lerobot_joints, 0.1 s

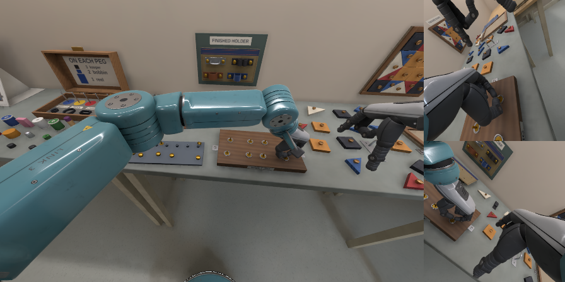R joints 122 79 -85 133 78 -82 54, 468 -311 132, 0 0 -100, 100 0 0, 72, tips 15 -12 123, 16 105 124, 6 44 75. L joints 103 -7 -88 75 72 -57 27, 509 -198 25, 1 0 -100, -49 87 0, 0, tips 18 -37 106, 19 -53 108, 7 -44 67. Torso joints 176. Base. Head 5 46. Camera 208 8 379, 70 7 -72, 9 -100 0
{"right_j1.pos": 122.4, "right_j2.pos": 79.4, "right_j3.pos": -84.8, "right_j4.pos": 132.5, "right_j5.pos": 78.0, "right_j6.pos": -82.3, "right_j7.pos": 53.7, "right_grip.pos": 75, "right_thumb_x.pos": 15.2, "right_thumb_y.pos": -12.3, "right_thumb_z.pos": 123.0, "right_index_x.pos": 15.7, "right_index_y.pos": 105.4, "right_index_z.pos": 123.8, "right_middle_x.pos": 6.1, "right_middle_y.pos": 43.9, "right_middle_z.pos": 74.5, "left_j1.pos": 103.0, "left_j2.pos": -7.5, "left_j3.pos": -88.3, "left_j4.pos": 75.4, "left_j5.pos": 71.9, "left_j6.pos": -57.4, "left_j7.pos": 26.7, "left_grip.pos": 0, "left_thumb_x.pos": 17.6, "left_thumb_y.pos": -36.6, "left_thumb_z.pos": 106.2, "left_index_x.pos": 19.1, "left_index_y.pos": -53.0, "left_index_z.pos": 107.6, "left_middle_x.pos": 6.7, "left_middle_y.pos": -43.5, "left_middle_z.pos": 67.3, "t1.pos": 175.5, "forward.pos": 0.0, "left.pos": 0.0, "turn_left.pos": 0.0, "pan.pos": 5.4, "tilt.pos": 45.7}

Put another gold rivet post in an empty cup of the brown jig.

{"right_j1.pos": 122.4, "right_j2.pos": 79.4, "right_j3.pos": -84.8, "right_j4.pos": 132.5, "right_j5.pos": 78.0, "right_j6.pos": -82.3, "right_j7.pos": 53.8, "right_grip.pos": 75, "right_thumb_x.pos": 15.0, "right_thumb_y.pos": -12.0, "right_thumb_z.pos": 123.1, "right_index_x.pos": 15.8, "right_index_y.pos": 105.6, "right_index_z.pos": 124.2, "right_middle_x.pos": 6.1, "right_middle_y.pos": 43.9, "right_middle_z.pos": 74.4, "left_j1.pos": 103.0, "left_j2.pos": -7.5, "left_j3.pos": -88.3, "left_j4.pos": 75.4, "left_j5.pos": 71.9, "left_j6.pos": -57.4, "left_j7.pos": 26.7, "left_grip.pos": 3, "left_thumb_x.pos": 17.6, "left_thumb_y.pos": -32.6, "left_thumb_z.pos": 106.2, "left_index_x.pos": 18.1, "left_index_y.pos": -59.5, "left_index_z.pos": 107.6, "left_middle_x.pos": 6.7, "left_middle_y.pos": -43.5, "left_middle_z.pos": 68.8, "t1.pos": 175.5, "forward.pos": 0.1, "left.pos": 0.0, "turn_left.pos": 0.0, "pan.pos": 5.3, "tilt.pos": 45.7}
